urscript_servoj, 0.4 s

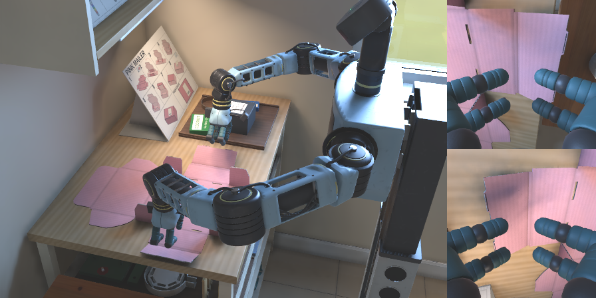R joints 64 56 -74 100 -97 79 132, 478 -221 77, 0 19 -98, 0 98 19, 24, tips 19 -20 109, 19 20 109, -19 20 109, -19 -20 109. L joints 93 52 -111 95 -81 64 130, 492 220 74, 0 -18 -98, 0 98 -18, 23, tips 19 20 109, 19 -20 109, -19 -20 109, -19 20 109. Torso joints 763. Base. Camera 114 1157 1062, 20 -79 -58, -97 -25 1
servoj([1.1156, 0.9699, -1.2936, 1.7380, -1.6984, 1.3816, 2.2975]) # right
rq_move(201) # right
set_thumb([0.019, -0.020, 0.109]) # right
set_index([0.019, 0.020, 0.109]) # right
set_middle([-0.019, 0.020, 0.109]) # right
set_ring([-0.019, -0.020, 0.109]) # right
servoj([1.6216, 0.9069, -1.9431, 1.6637, -1.4221, 1.1129, 2.2634]) # left
rq_move(202) # left
set_thumb([0.019, 0.020, 0.109]) # left
set_index([0.019, -0.020, 0.109]) # left
set_middle([-0.019, -0.020, 0.109]) # left
set_ring([-0.019, 0.020, 0.109]) # left
set_torso([0.763])
set_base([0.000, 0.000, 0.0000])

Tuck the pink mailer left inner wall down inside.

servoj([1.1658, 0.7863, -1.3696, 1.9610, -1.8547, 1.5667, 2.7179]) # right
rq_move(202) # right
set_thumb([0.019, -0.019, 0.109]) # right
servoj([1.6266, 0.5606, -1.9369, 1.6037, -1.5070, 1.1841, 2.5895]) # left
set_thumb([0.019, 0.019, 0.110]) # left
set_ring([-0.019, 0.019, 0.110]) # left
set_base([0.000, 0.000, -0.0001])
